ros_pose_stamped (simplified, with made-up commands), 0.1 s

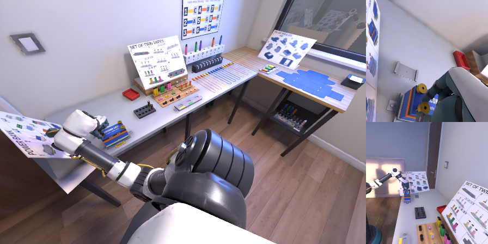R 536 -304 112, 0 -3 -100, 71 -70 3, 8, tips 15 30 124, 15 61 126, 7 45 64, -10 43 58, -22 41 52. Base. Head -69 47. Camera 38 -77 647, 22 -63 -74, -93 -36 3
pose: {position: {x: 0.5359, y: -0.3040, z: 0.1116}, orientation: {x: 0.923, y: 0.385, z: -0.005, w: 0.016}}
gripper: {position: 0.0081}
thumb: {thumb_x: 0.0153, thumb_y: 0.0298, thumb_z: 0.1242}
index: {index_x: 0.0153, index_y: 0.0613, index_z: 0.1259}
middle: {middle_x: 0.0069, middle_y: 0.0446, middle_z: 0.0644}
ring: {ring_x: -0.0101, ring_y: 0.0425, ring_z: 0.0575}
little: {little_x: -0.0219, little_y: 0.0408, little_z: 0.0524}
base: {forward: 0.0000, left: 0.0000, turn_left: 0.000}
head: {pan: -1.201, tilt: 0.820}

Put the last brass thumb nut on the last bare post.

pose: {position: {x: 0.5373, y: -0.3017, z: 0.1114}, orientation: {x: 0.923, y: 0.385, z: -0.005, w: 0.018}}
gripper: {position: 0.0000}
thumb: {thumb_x: 0.0161, thumb_y: 0.0373, thumb_z: 0.1232}
index: {index_x: 0.0163, index_y: 0.0532, index_z: 0.1240}
middle: {middle_x: 0.0069, middle_y: 0.0448, middle_z: 0.0641}
ring: {ring_x: -0.0104, ring_y: 0.0428, ring_z: 0.0571}
little: {little_x: -0.0215, little_y: 0.0407, little_z: 0.0525}
base: {forward: -0.0001, left: 0.0000, turn_left: 0.000}
